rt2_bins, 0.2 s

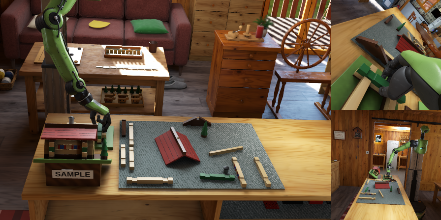R 151 -556 58, 0 -14 -99, 100 1 0, 13, tips 15 32 124, 24 61 125, 6 61 125, -10 42 56. Base. Camera 225 -2123 1036, 12 87 -49, 99 -9 8

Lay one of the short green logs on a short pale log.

0 128 128 127 128 128 128 222 127 117 131 129 134 129 128 134 130 128 128 128 128 128 128
